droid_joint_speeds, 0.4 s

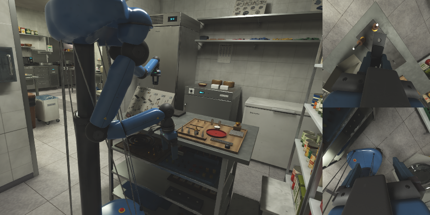R joints 0 -31 140 0 -100 -4, 269 -215 918, 15 0 -99, 8 -100 1, 94. L joints 49 61 55 -1 -107 25, 515 723 1136, 8 12 -99, 96 -27 5, 31. Torso joints 735. Base. Camera -107 -984 1383, 37 89 -26, 93 -37 5

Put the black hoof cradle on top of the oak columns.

[0.00, 0.00, 0.00, 0.00, 0.00, 0.00, 0.00, 0.17, 0.09, -0.08, 0.13, 0.10, -0.81, 1.00, 0.000, 0.000, 0.000, 0.000]
